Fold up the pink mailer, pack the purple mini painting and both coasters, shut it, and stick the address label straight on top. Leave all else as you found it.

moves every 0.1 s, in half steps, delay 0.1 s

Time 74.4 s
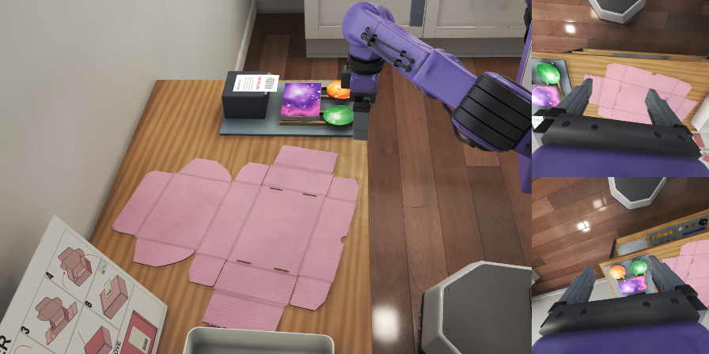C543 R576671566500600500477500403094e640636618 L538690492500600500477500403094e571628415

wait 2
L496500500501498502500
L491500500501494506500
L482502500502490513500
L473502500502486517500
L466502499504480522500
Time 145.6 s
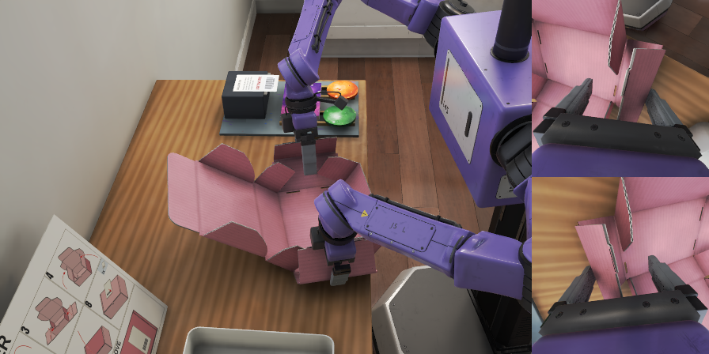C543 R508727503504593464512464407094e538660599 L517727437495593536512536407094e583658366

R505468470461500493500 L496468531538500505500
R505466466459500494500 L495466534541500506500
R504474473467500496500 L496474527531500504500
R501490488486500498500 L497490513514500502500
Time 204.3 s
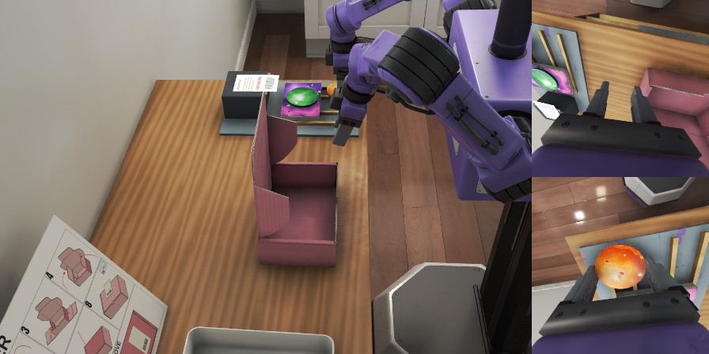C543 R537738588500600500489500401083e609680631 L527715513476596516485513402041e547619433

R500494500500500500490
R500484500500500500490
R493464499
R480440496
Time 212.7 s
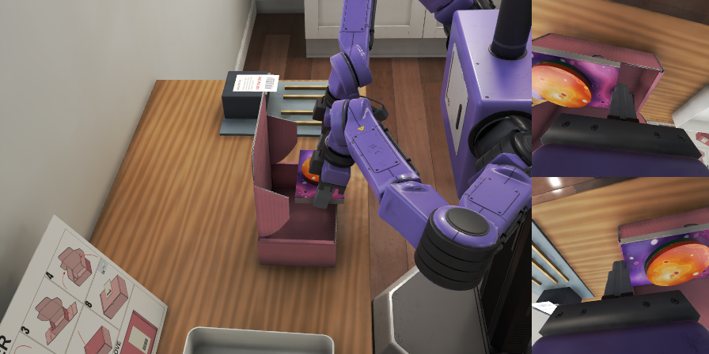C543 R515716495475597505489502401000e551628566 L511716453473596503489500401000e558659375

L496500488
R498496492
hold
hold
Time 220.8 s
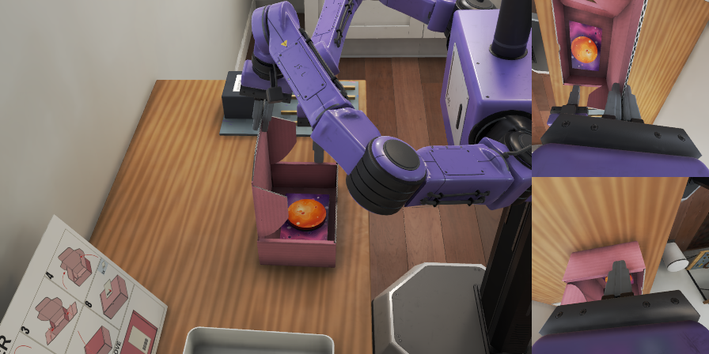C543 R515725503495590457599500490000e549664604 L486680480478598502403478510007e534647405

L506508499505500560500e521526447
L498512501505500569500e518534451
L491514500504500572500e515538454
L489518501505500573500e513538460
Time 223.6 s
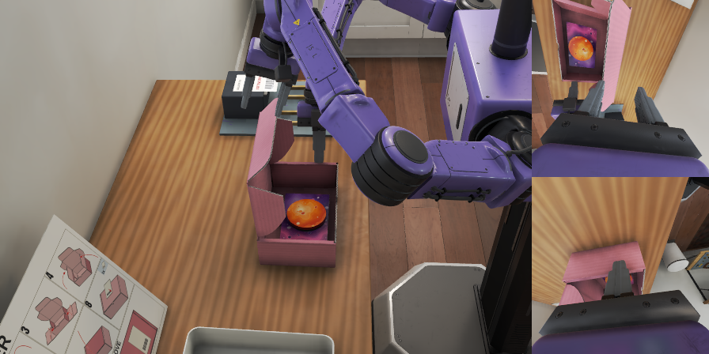C543 R515725503495590457599500490000e549664603 L485668480481598501402481510054e534642411

hold
L499500498501500497500
hold
hold
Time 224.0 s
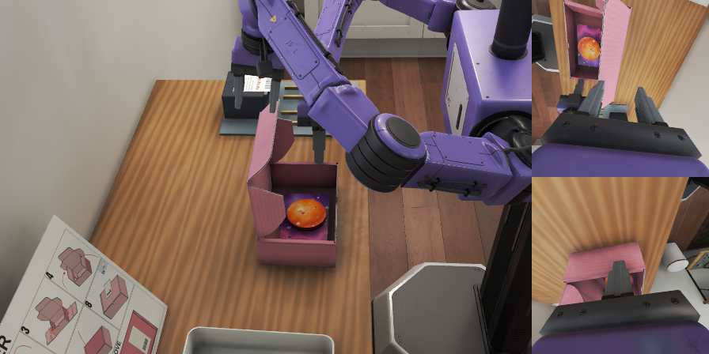C543 R515725503495590457599500490000e550664604 L484668480486599501402486510054e533641412

hold
L487520500500500491500
L476538501497500481500
L474556502497500477500
L486562503498500479500
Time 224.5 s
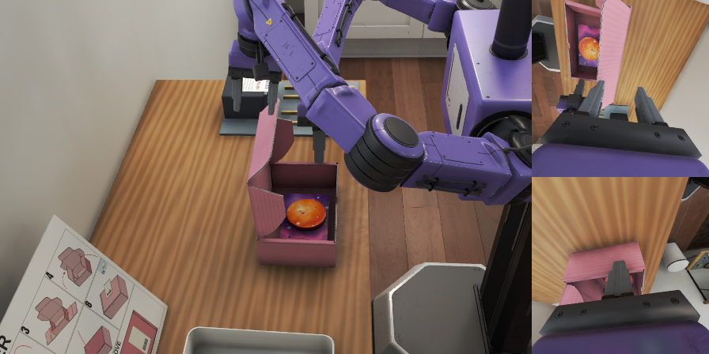C543 R515725503495590457599500490000e550664604 L482671480492600501401492510054e531643415

L517560498
L547554495499500494500e501524466
L562548494
L564546493
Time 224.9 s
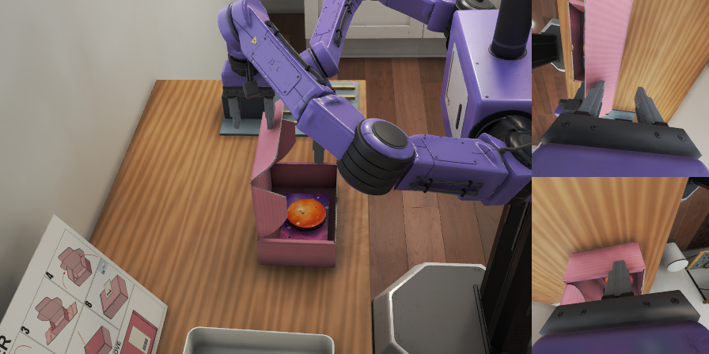C543 R515725503495590457599500490000e550664604 L485681480499600500401499510054e531647412

L560550495
L555556495
L551562495
L545564496e503532470
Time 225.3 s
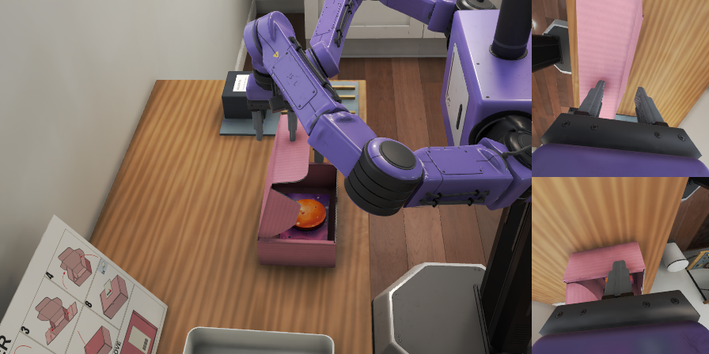C543 R515725503495590457599500490000e549664604 L495688479499600500401499510055e533649405

L540570496
L535574498
L530570496
L524564499
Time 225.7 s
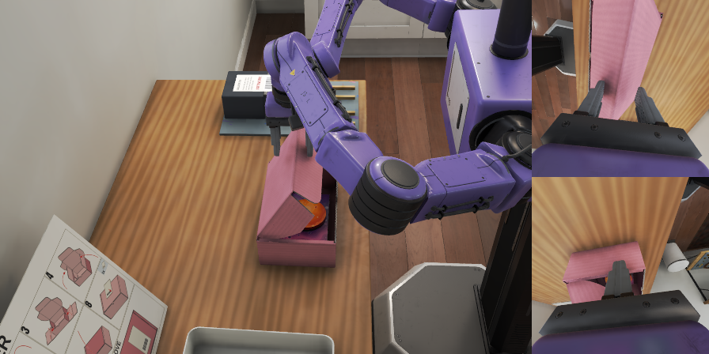C543 R515725503495590457599501490000e549664604 L503699478500600500401500510055e533655401

L520558499
L517554498e500530487
L511540499
hold
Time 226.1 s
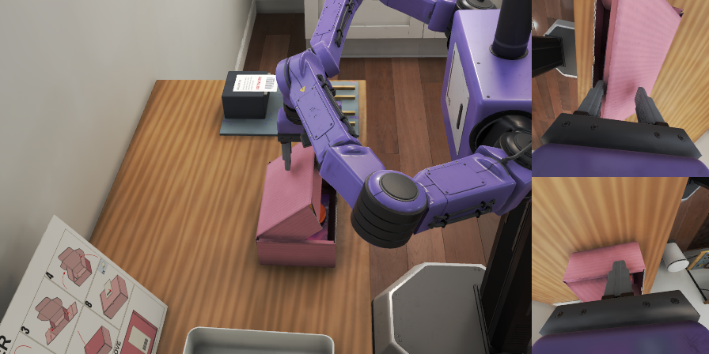C543 R515725503495590457599501490000e549664604 L507708478500600500401500511055e533659399

hold
hold
hold
L506514499
L516524496
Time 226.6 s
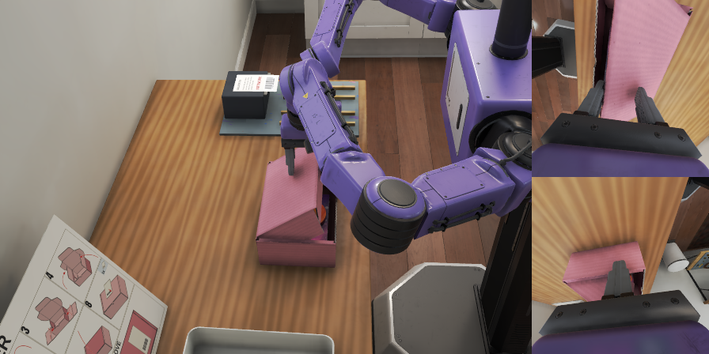C543 R515725503495590457599500490000e549664604 L508710478500600500401500510055e533659398

L525530496
L525532496
L523534497
L521534496
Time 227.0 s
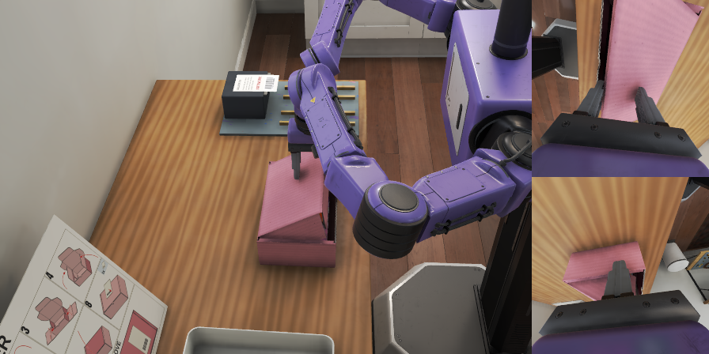C543 R515725503495590457599500490000e550664604 L512714477499600500401499510056e534661396

L523536497
L525536496
L525538496e501520493
L521536496e499526494
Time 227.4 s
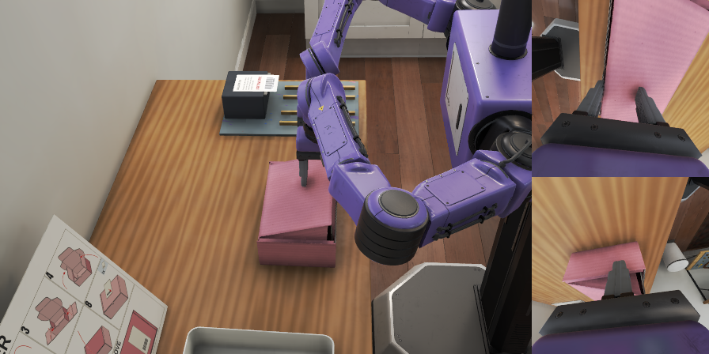C543 R515725503495590457599500490000e550664604 L515719477499600500401499510055e535663395

L514532497e498524496
L506526499e498518496
L503522501e498508501
L500516500e498508501
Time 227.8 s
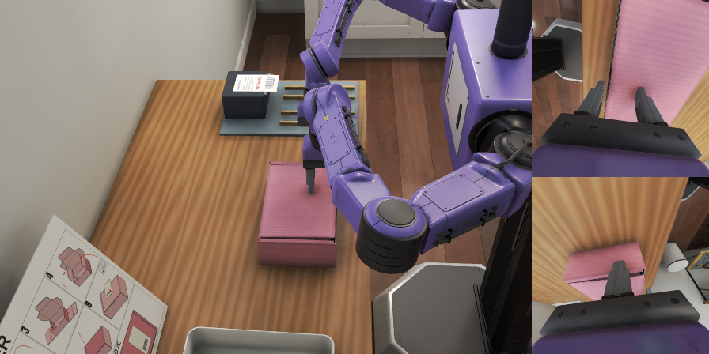C543 R515725503495590457599500490000e549664604 L518724477499600500401499510055e534666395

Le500502500
hold
hold
hold
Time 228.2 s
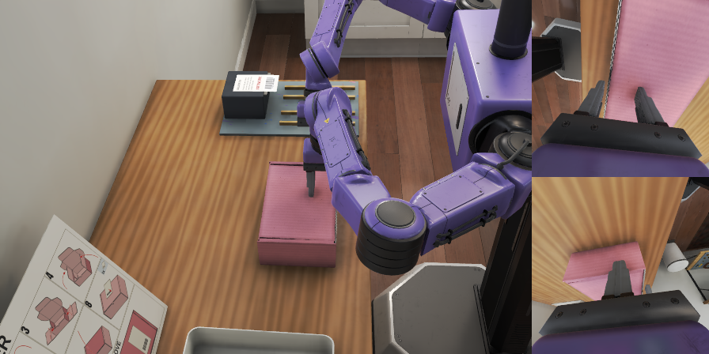C543 R515725503495590457599500490000e550664604 L518725477499600500401499510055e534666395

hold
R495470525512504514540 L493484472512500496500
R487434555521508532540 L487464442524500495500
R474418596528512547540 L479458403534500496500
R469434625529512550540e580458565 L478464379538500496500
